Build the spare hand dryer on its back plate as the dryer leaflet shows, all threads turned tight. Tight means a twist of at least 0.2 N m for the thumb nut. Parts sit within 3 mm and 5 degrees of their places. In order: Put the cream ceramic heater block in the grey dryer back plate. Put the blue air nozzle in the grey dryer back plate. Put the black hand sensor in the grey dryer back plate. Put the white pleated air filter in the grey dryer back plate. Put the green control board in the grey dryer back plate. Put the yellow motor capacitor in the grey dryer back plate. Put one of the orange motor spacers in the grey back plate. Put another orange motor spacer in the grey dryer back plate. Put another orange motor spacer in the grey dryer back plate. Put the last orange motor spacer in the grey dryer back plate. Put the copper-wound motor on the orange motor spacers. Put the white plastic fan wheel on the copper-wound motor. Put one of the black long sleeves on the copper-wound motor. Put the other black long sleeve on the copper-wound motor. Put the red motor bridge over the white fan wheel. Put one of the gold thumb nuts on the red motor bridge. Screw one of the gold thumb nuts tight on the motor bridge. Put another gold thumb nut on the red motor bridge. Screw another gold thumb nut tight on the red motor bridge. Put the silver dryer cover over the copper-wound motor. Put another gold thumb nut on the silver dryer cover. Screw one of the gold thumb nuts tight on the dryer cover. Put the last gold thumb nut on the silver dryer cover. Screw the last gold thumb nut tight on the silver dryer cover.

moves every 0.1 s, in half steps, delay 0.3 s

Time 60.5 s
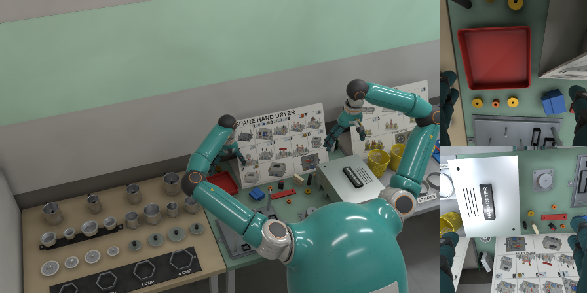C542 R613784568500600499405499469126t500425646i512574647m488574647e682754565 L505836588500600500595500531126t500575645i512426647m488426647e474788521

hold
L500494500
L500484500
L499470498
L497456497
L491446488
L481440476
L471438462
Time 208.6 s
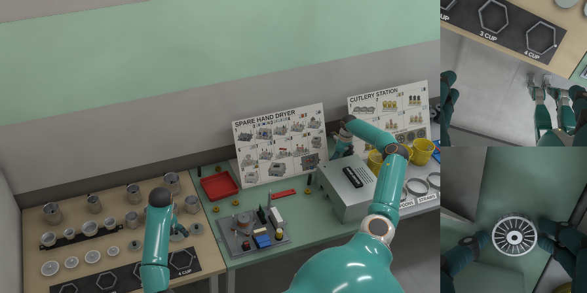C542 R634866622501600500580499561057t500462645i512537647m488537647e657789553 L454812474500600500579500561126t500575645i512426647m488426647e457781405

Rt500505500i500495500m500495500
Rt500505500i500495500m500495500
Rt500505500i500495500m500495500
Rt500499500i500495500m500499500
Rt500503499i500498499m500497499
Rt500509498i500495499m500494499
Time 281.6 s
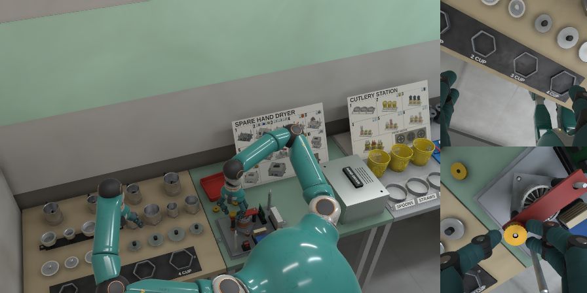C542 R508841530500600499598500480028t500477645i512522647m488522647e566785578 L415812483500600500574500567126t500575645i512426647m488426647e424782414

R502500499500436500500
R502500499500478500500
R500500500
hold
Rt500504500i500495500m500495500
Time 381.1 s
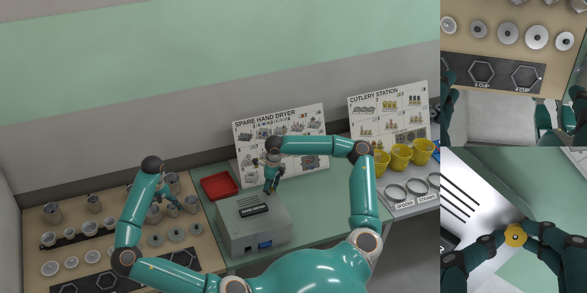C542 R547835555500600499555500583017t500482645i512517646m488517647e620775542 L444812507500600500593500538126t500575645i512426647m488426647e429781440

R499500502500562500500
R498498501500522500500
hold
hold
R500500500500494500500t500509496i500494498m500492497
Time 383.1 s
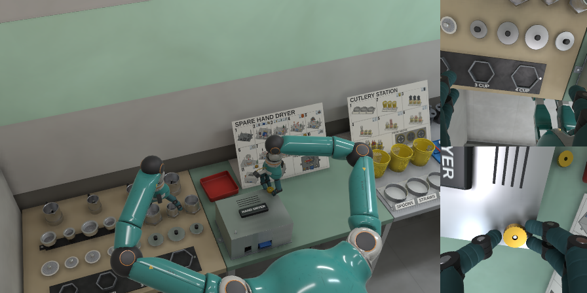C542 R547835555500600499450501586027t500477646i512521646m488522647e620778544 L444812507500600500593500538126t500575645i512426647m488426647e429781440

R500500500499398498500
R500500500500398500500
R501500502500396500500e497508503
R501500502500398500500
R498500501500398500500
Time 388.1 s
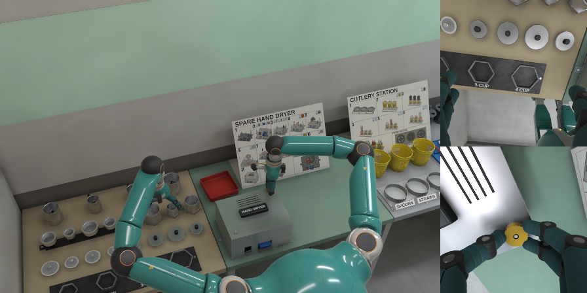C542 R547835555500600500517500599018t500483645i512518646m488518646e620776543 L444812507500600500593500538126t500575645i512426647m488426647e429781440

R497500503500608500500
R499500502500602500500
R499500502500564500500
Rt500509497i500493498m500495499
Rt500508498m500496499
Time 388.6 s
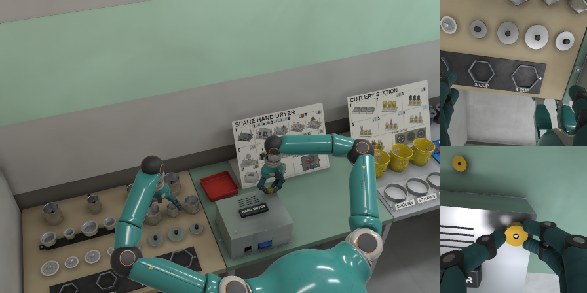C542 R546835555500600500593500536018t500483645i512518646m488518646e619772541 L444812507500600500593500538126t500575645i512426647m488426647e429781440

Rt500507498i500494498
Rt500505498i500495499m500497499
R500500500500496500500t500502499i500498500m500499500
R500500500500486500500t500499500i500501500m500501500
R500500500500450500500t500498500i500502500m500502500e502502501
R500500500500416500500t500497500i500502500m500503500
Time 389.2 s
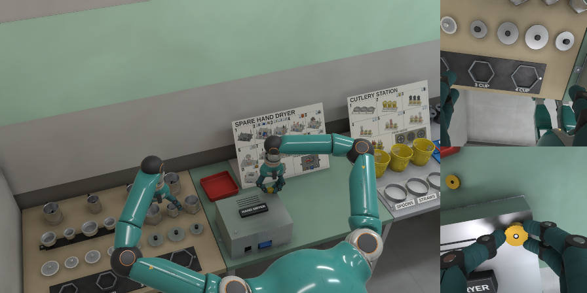C542 R546835556500600500598500518019t500483645i512519647m488518646e619771540 L444812507500600500593500538126t500575645i512426647m488426647e429781440

R502500499500402500500
R502502499498398501500
R502500499500396500500t500499500e502514506
R502500499500396500500t500498500
R501498498500398500500
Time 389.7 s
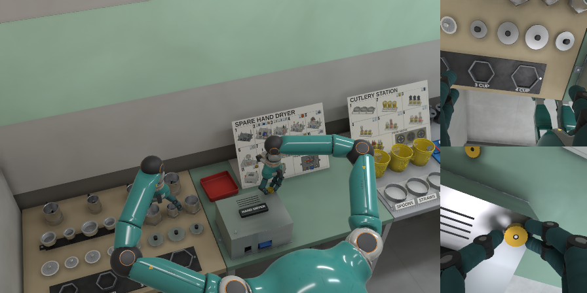C542 R546835555500600500568500574025t500479645i512521647m488521646e619773542 L444812507500600500593500538126t500575645i512426647m488426647e429781440

R500500500500398500500e501510504
R502500501499398498500
R502500501499398498500
R501500502500398500500e503514505
R501500502500398500500
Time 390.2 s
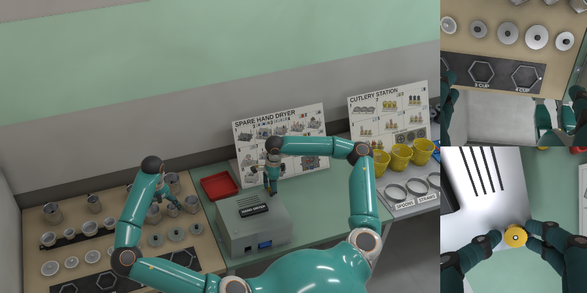C542 R547835555500600500477500597027t500477645i512521647m488522646e620777543 L444812507500600500593500538126t500575645i512426647m488426647e429782440

R500500500500398500500
R500502500500396500500e499512504
R501502502500396500500
R501500502500398500500
R501500502499398498500e497508503
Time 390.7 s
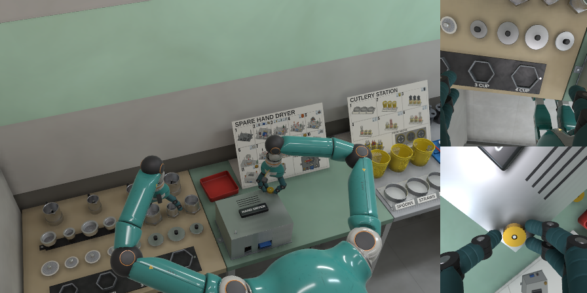C542 R547835555500600500406500535027t500477645i512521647m488522646e620781545 L444812507500600500593500538126t500575645i512426647m488426647e429781440

R501500502499398498500
R498500501500398500500
R498500501500398500500e499508502
R498500501500398500500
R498500501500398500500
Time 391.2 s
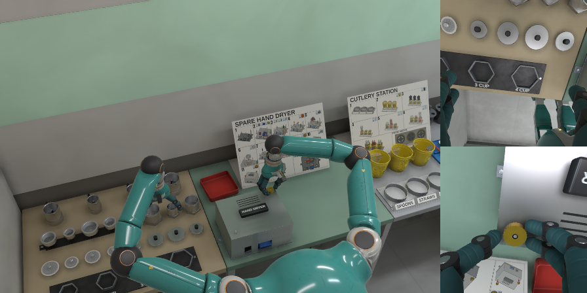C542 R547835556501600500413501450027t500477645i512521647m488522646e620784546 L444812507500600500593500538126t500575645i512426647m488426647e429781440

R498500501500398500500
R498500501500398500500e499510502
R500500500500398500500
R500500500500398500500
R498500499500396500500e501508502
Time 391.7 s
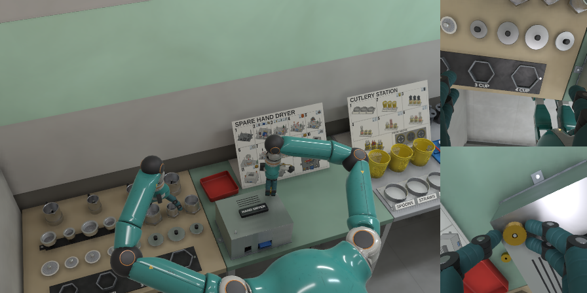C542 R546835556500600500502500400027t500477645i512521647m488522646e619788547 L444812507500600500593500538126t500575645i512426647m488426647e429781440

R498502499500398500500
R499500498500398500500
R499500498500404500500e502508501
R500500500501440502500
R500500500
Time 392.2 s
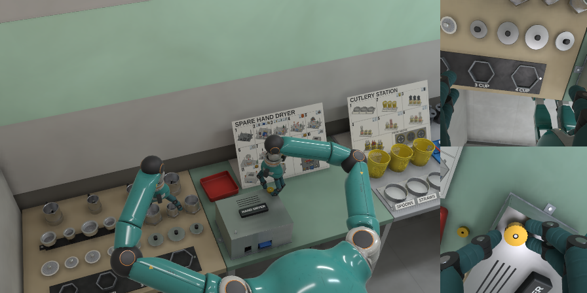C542 R546835556500600500578500437027t500477645i512521647m488522646e618791548 L444812507500600500593500538126t500575645i512426647m488426647e429781440

R500500500500498500500
hold
Rt500504500i500495500m500496500
R500500500500504500500t500505500i500494500
R500500500500508500500i500494500m500496500
R500500500500510500500t500505500i500499499m500495500
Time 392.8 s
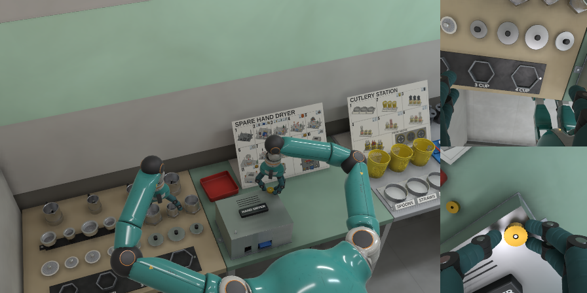C542 R546835556500600500598500479027t500477645i512521647m488522646e619792548 L444812507500600500593500538126t500575645i512426647m488426647e429781440

R498500501500518500500t500502499i500497498m500498499
R498500501500552500500t500507497i500493497m500495498
R501500502500590500500t500508497i500491498m500494498
R501500502500606500500i500492498m500494498e503486497
R501500502500608500500m500494498
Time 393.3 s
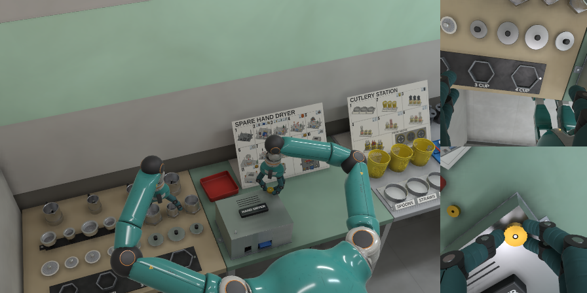C542 R546835556500600500595500470020t500482646i512519647m488518647e618792548 L444812507500600500593500538126t500575645i512426647m488426647e429781440

R502498501498608501500t500508497i500491497m500493498
R502500499498610501500t500510496i500490497m500492497e506488498
R502500499498610501500
R502498499500608500500e503486495
R502500499499608498500
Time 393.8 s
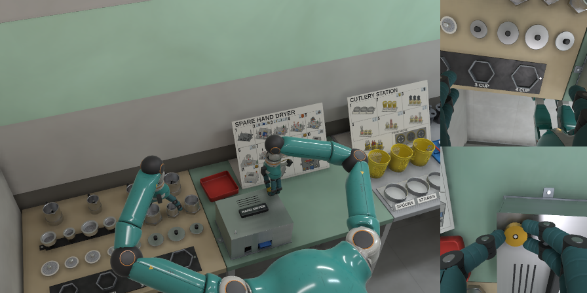C542 R546835556500600500531500405018t500482645i512517647m488518646e619790547 L444812507500600500593500538126t500575645i512426647m488426647e429782440

R502500499498610501500e503484495
R501498498498608501500
R501500498500608500500
R501500498500608500500
R501498498498610501500e503486495
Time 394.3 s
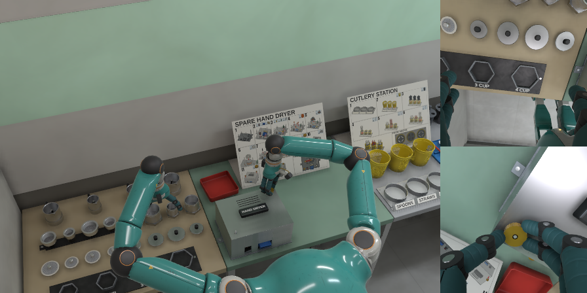C542 R547835556500600499434499425018t500482645i512517647m488517646e620786546 L444812507500600500593500538126t500575645i512426647m488426647e429781440

R499500498498610501500
R499500498500610500500e500482494
R499498498500608500500
R499498498498608501500
R498500499498610501500e498484494
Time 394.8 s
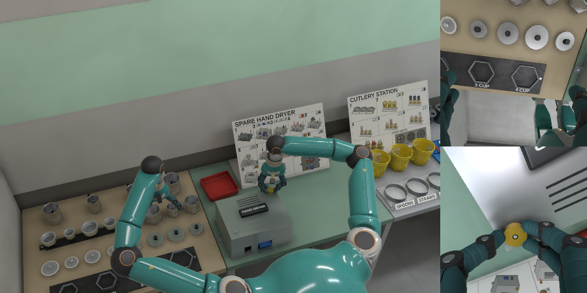C542 R547835556499600499400499509018t500482645i512517647m488517646e621783545 L444812507500600500593500538126t500575645i512426647m488426647e429781440

R498500499500610500500
R498498499500610500500
R498498499500608500500e500484494
R498500499500608500500
R496500501500608500500
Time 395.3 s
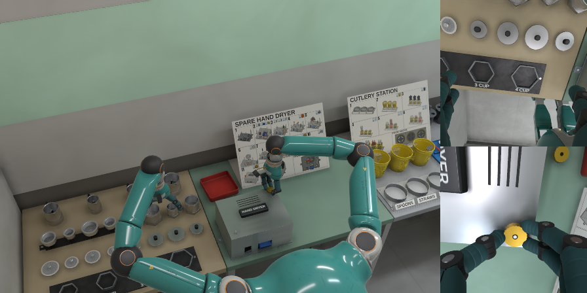C542 R547835555499600500466500594018t500482645i512517647m488517646e621778543 L444812507500600500593500538126t500575645i512426647m488426647e429781440

R498500501498608501500e494484493
R498500501500610500500
R498498501500610500500
R499498502500602500500e495480491
R499500502500564500500
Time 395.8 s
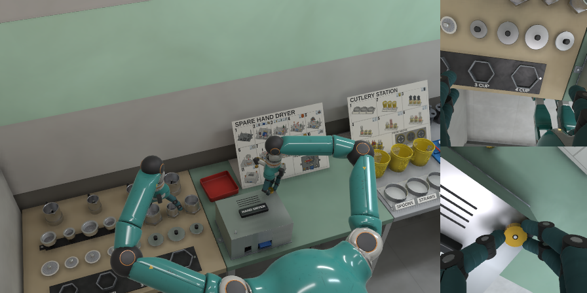C542 R547835555500600500563500577018t500482645i512517647m488517646e620774542 L444812507500600500593500538126t500575645i512426647m488426647e429781440

R498500501500522500500t500509496i500492497m500494498
Rt500507498i500493498m500496499
hold
Rt500505498i500495498m500496499
R500500500500496500500t500502499i500498499m500498499
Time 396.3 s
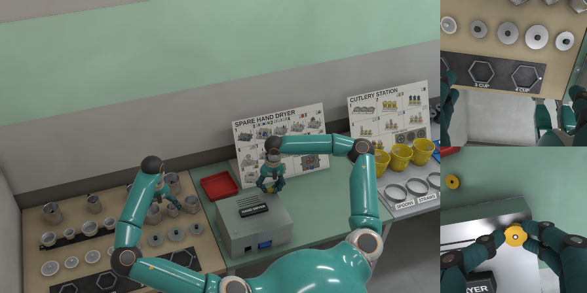C542 R546835556500600500598500518018t500482645i512517647m488517646e619771540 L444812507500600500593500538126t500575645i512426647m488426647e429781440

R500500500500484500500t500499500i500501500m500501500
R500500500500448500500t500498500i500502500m500502500
R500500500500414500500t500497500i500503500m500503500
R501500498500398500500e503512505
R501500498500394500500
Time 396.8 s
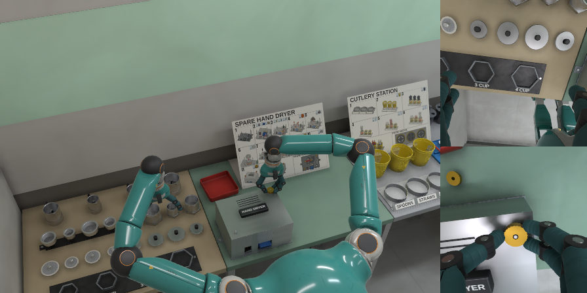C542 R546835556500600500596500529021t500481645i512519647m488519646e619771540 L444812507500600500593500538126t500575645i512426647m488426647e429781440

R502498499500394500500t500499500i500502500
R502500501500394500500t500499500i500501500
R502500501500394500500t500499500e502514506
R502502499500394500500t500499500
R502500499500394500500e501510504
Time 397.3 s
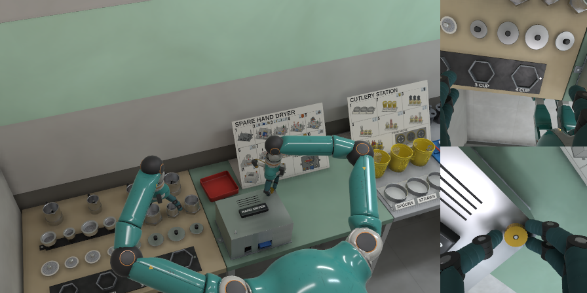C542 R547835555500600500530500595026t500478645i512522647m488521646e620776542 L444812507500600500593500538126t500575645i512426647m488426647e429781440

R502500499500394500500
R501498502502394499500
R501500502502394499500e497512505
R501500502499394498500
R501500502499394498500
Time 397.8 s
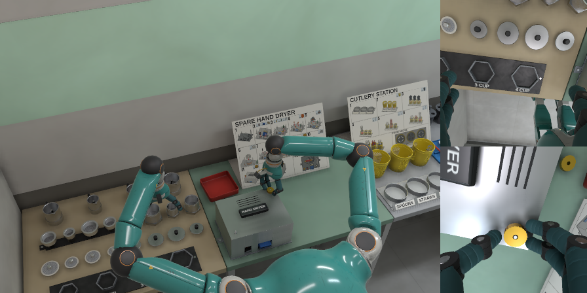C542 R547835555500600500436500576027t500477645i512522647m488521646e621779544 L444812507500600500593500538126t500575645i512426647m488426647e429781440

R501502502500394500500e499512504
R498502501500394500500
R498500501500394500500
R501500502500394500500e499508502
R501500502500392500500
